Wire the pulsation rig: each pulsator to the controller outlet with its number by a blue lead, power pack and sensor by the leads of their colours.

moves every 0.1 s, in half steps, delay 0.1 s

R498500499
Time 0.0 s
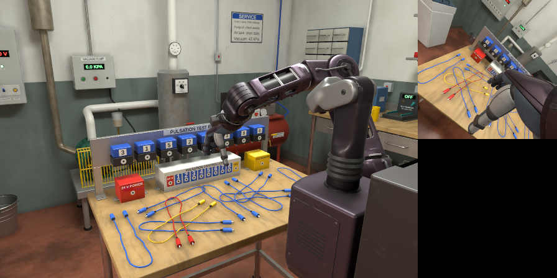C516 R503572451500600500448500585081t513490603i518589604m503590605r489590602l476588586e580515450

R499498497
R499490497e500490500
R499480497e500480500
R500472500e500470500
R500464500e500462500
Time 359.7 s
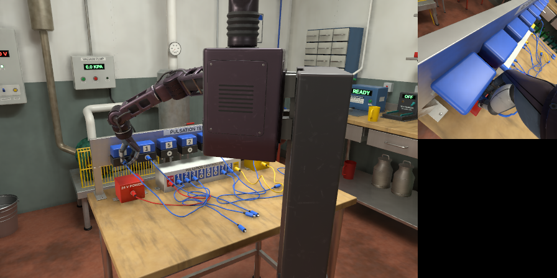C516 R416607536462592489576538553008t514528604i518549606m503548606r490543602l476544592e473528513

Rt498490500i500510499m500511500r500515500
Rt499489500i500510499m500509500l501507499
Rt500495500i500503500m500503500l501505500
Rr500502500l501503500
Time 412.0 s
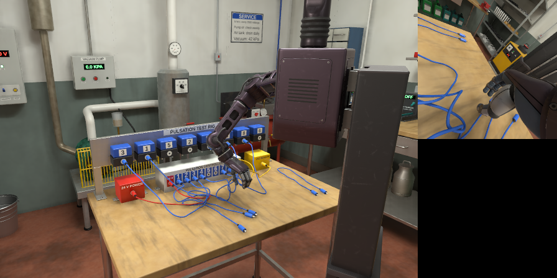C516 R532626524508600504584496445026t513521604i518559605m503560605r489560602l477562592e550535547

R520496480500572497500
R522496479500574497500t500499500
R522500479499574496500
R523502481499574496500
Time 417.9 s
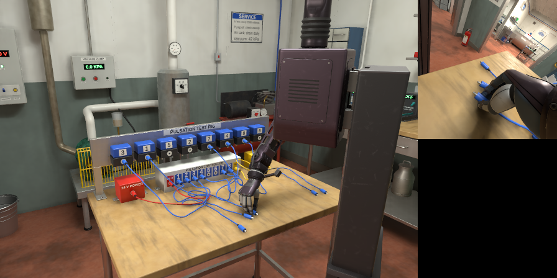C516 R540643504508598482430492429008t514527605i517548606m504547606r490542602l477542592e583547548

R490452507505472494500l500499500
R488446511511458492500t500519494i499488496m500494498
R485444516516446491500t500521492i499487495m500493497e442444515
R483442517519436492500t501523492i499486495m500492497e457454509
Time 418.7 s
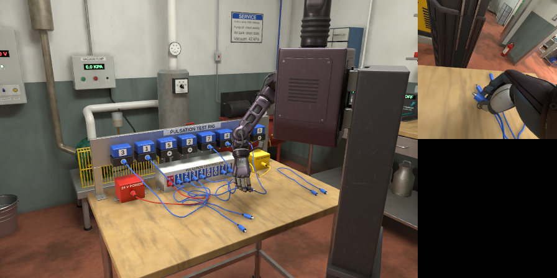C516 R535621512517597514495515401008t514526606i519547607m503546606r490542602l477541592e567530553

R487444519522432504500
R487450519522432506500
R486460522517432507500
R486478528515432507500t500521493i497488496
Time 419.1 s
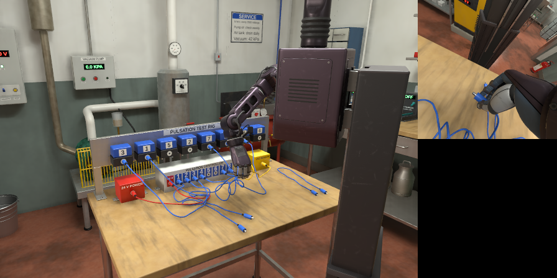C516 R532610518501594534541531414008t514526606i519547607m503546606r490542602l477540591e562524553

R481500536509430506500t500519494i498489496m501494497
R479522542505428504500i498489496e476498495
R477538546502430503500e475506493
R475548548501428502500t500520494i499488496m500493497e483522493
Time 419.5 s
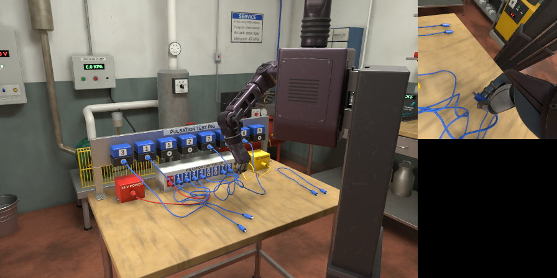C516 R527612526479591534576537447008t514526606i518548607m504546606r490541602l477540591e557523551

R475550548500430500500t500522493i499487495e494532495
R475550548500430500500t501524492i499486495r500498499e498536494
R476550549500428500500t501525491i498486494m501492496e501536494
R474550549498428501500e503538493
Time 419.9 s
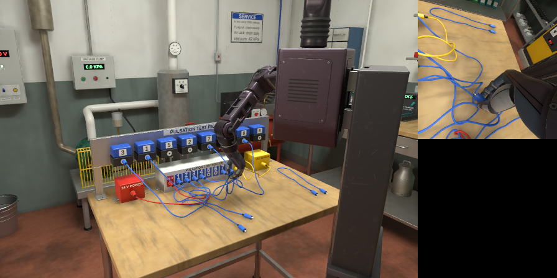C516 R521622536465592519592537492008t514526606i519547607m503546606r490541602l477540591e556530550

R474550549500432503500e505536494
R474544549501440502500e510536493
R474536549501452502500e505530494
R476526542500466500500
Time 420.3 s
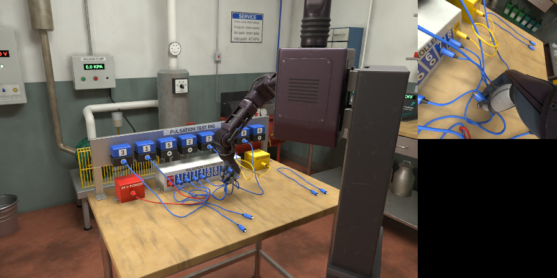C516 R515633547460592501586538534008t514526606i517548606m504546606r490541602l477540591e557537549

R479516532500480500500
R486506522t500522493i500487496m500493497
R494500512501498502500t500519494i500488496
R498500504
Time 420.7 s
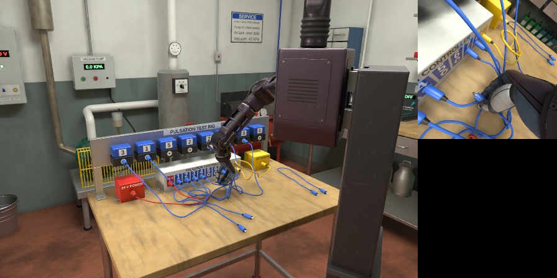C516 R512636553460592495581538545008t514526606i518548607m504546606r489541602l477540591e555538548

hold
hold
hold
R497498502
R494498512503498500500
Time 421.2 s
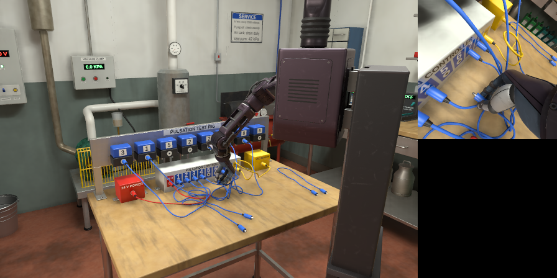C516 R511636554460591495581538545008t514526606i519547607m504546606r489541602l477540591e555539548

R488498524506494501500
R483500537507492503500
R479500542508492504500
R481500541508492504500
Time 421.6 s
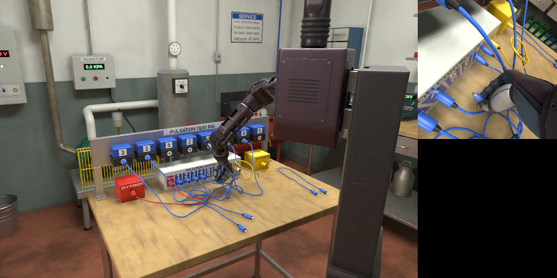C516 R508636560459591497578537550008t514526606i519547607m504546606r489541602l477540591e553539547

R484498536507494503500
R486498528504496502500
R489498518
R492498513501500502500
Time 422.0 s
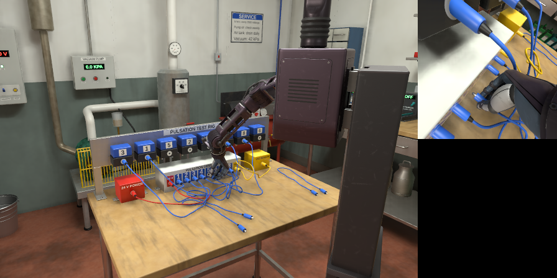C516 R505636568457590498576537554008t514526606i519547607m504546606r489541602l477540591e552540546

R496498508
R496498505t500522493
Rt501524492i498487495m500492497
Rt501526490i498486494m500492496
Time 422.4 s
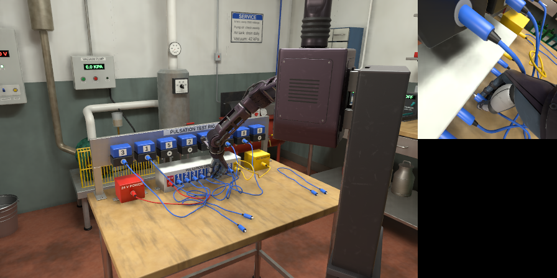C516 R504636569457590498575537554008t513525606i518547607m504546606r489541602l477540591e551541546

hold
Rt502526491
Rt502529488i499483493m501491495r501497499
Rt504540479i499477489m501487493r501496498
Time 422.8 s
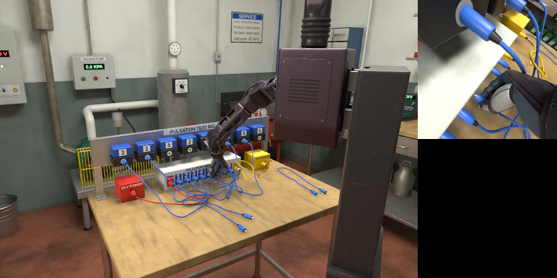C516 R504636569457590498575537554008t513526606i518547606m503546606r490541602l477540591e551541546

R497498502t505543475i498475488m501486493r501495498
R496498505t505544475
R495498506i498475487
R494500509i498474487
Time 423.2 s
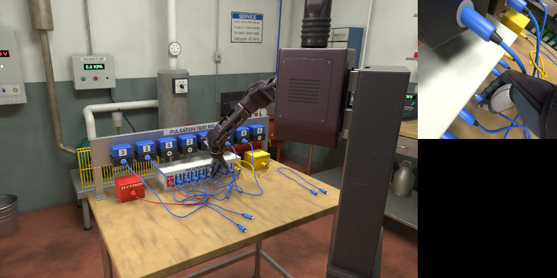C516 R504636569457590498575537554007t513527606i517547607m503546607r490541602l477540591e551541546

R491500511
R489498513
R486498515
R486498518
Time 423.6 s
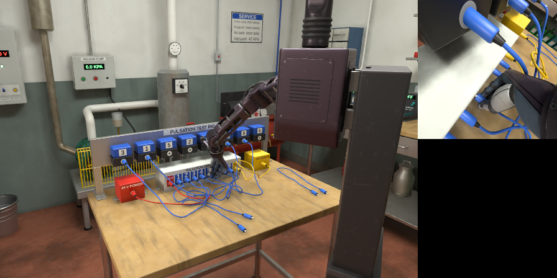C516 R504636570457590498575537554007t512526606i518547607m503546607r490541602l477540591e550542545

R486498518
hold
R491498514
R491500514
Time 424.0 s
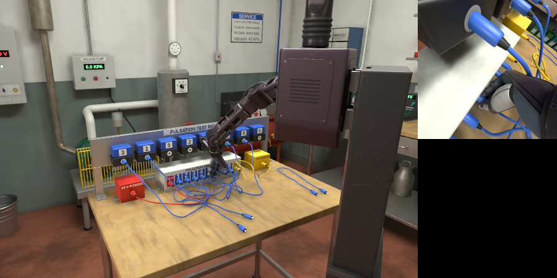C516 R503636571457590498575537554007t512526606i518547607m503546607r490541602l477540591e550542545

R492500513
R496500508
R498500501
R503500493
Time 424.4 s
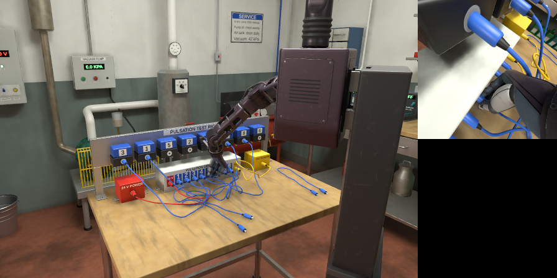C516 R503636571457590498575537554007t512526606i518547607m503546607r490541602l477540591e550542545

R503500488
hold
R503498490t504541478i498476489
Rt505544474i497474487m501485492
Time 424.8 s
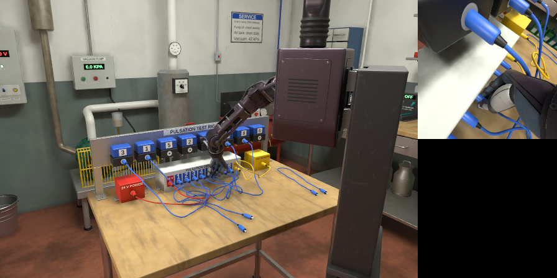C516 R503636570457590499575537554007t514527606i518547607m504546607r490541602l477540591e551541546

R504500492
R502498496500500500500
hold
hold
